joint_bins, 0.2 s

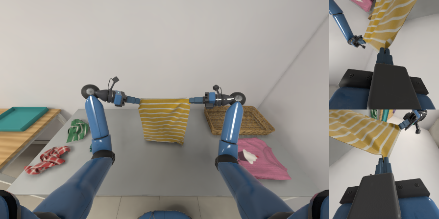R joints 17 38 98 81 -100 -165, 619 -155 1263, 27 93 -24, -41 34 85, 2. L joints 15 41 102 71 -109 156, 613 155 1265, 28 -85 -44, 87 42 -25, 2. Torso joints 717. Base. Head 0 42. Camera 114 0 1650, 74 0 -67, 0 -100 0

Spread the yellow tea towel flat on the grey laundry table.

130 114 139 128 128 129 1 130 114 141 129 129 132 0 128 128 128 128 128 128
